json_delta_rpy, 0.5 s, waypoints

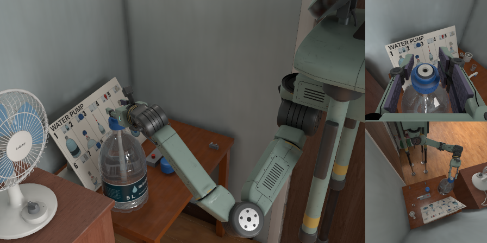R 736 235 393, 85 -39 -34, -41 -91 0, 42. Base. Camera -78 1090 1124, 46 -69 -56, -84 -55 -1

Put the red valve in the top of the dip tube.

{"arm": {"position": {"x": 20.3, "y": -88.9, "z": 10.0}, "rotation": {"roll": 12.0, "pitch": 24.9, "yaw": 11.8}, "grip": 0.32}}
